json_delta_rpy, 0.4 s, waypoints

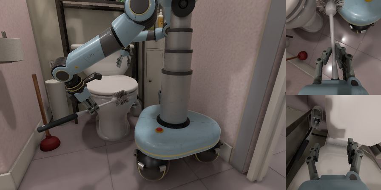R 415 -410 514, 22 -17 -96, 67 74 2, 80. L 367 250 414, -14 -48 -86, -76 61 -22, 8. Camera 56 823 700, 15 -93 -33, -99 -16 0

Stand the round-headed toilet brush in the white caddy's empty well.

{"right": {"position": {"x": 45.3, "y": 84.1, "z": 29.7}, "rotation": {"roll": 7.0, "pitch": 0.9, "yaw": 24.3}}, "left": {"position": {"x": -0.9, "y": -49.5, "z": 5.7}, "rotation": {"roll": -4.1, "pitch": -12.4, "yaw": -25.0}, "grip": 0.00}}
